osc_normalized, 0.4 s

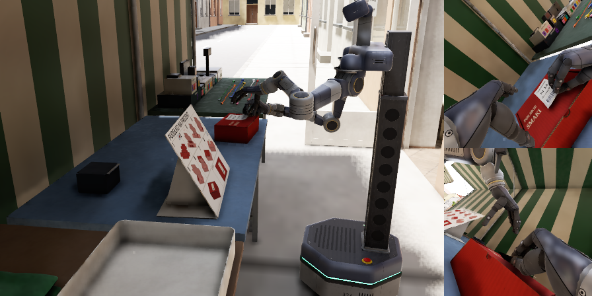R 558 28 907, 51 76 -41, 23 34 91, 0, tips 15 40 124, 20 51 125, 4 52 125, -12 51 122, -27 49 109. L 551 132 967, 43 0 -90, -85 35 -40, 96, tips 15 12 123, 21 -104 125, 4 -106 125, -12 -107 122, -28 -103 103. Base. Camera 87 2020 1398, 28 -91 -31, -96 -29 -1

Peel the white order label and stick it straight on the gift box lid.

[0.033, 0.005, 0.126, -0.090, 0.059, 0.081, 1.00, 0.000, 0.000, 0.000, 0.000, 0.000, 0.000, 0.000, 0.000, 0.000, 0.000, 0.000, 0.000, 0.000, 0.000, 0.000, 0.000, 0.000, 0.000, 0.000, 0.000, 0.000, -1.00, 0.000, 0.000, 0.000, 0.000, 0.000, 0.000, 0.000, 0.000, 0.000, 0.000, 0.000, 0.000, 0.000, 0.000, 0.000, 0.000, 0.000, 0.000]
